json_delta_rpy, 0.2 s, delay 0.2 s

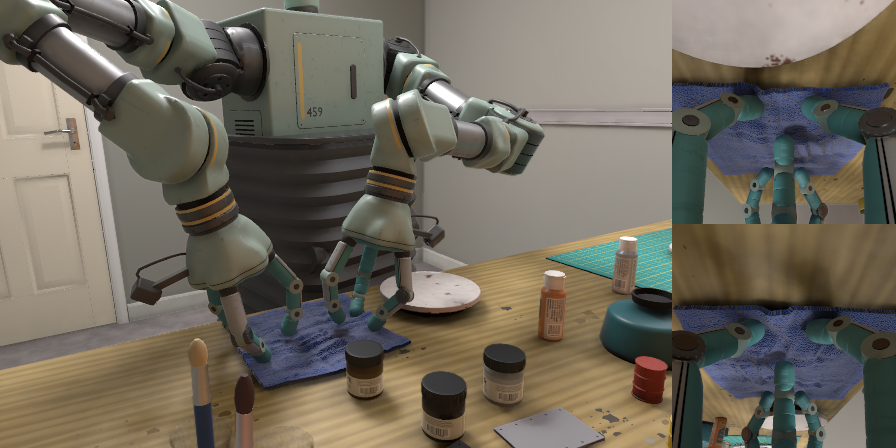R 358 -327 19, 7 30 -95, -74 65 15, 38, tips 0 -26 146, 23 15 146, -23 14 147. L 384 -207 20, -6 -30 -95, 95 27 -15, 34, tips 0 24 146, 22 -14 146, -22 -12 147. Camera 806 -587 276, -75 62 -24, 64 76 -3

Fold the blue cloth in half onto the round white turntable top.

{"right": {"position": {"x": -0.3, "y": -1.4, "z": -0.2}, "grip": 0.18, "thumb": {"thumb_x": 0.0, "thumb_y": 3.3, "thumb_z": -0.6}, "index": {"index_x": -2.1, "index_y": -0.5, "index_z": -0.7}, "middle": {"middle_x": 2.2, "middle_y": -0.6, "middle_z": -0.7}}, "left": {"position": {"x": 1.0, "y": 1.2, "z": -0.5}, "grip": 0.14, "thumb": {"thumb_x": 0.0, "thumb_y": -3.1, "thumb_z": 0.7}, "index": {"index_x": -1.4, "index_y": 0.7, "index_z": -0.1}, "middle": {"middle_x": 2.9, "middle_y": 1.7, "middle_z": 0.8}}}
